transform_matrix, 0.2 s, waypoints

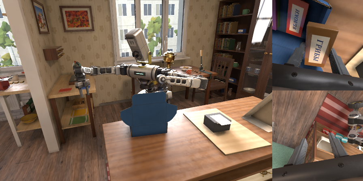R 476 -313 164, 0 9 -100, -100 -1 0, 50. L 349 342 135, 14 18 -97, -76 65 1, 54. Base. Camera 1216 714 636, -77 -53 -36, -55 83 -4
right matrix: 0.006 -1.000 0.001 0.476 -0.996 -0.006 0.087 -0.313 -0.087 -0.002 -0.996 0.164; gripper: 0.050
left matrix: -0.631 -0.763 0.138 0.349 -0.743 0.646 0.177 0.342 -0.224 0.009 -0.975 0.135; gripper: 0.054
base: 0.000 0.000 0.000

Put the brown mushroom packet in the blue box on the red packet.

right matrix: 0.006 -1.000 0.001 0.476 -0.996 -0.006 0.088 -0.313 -0.088 -0.002 -0.996 0.164
left matrix: -0.704 -0.692 0.163 0.388 -0.675 0.722 0.152 0.300 -0.223 -0.003 -0.975 0.127; gripper: 0.044
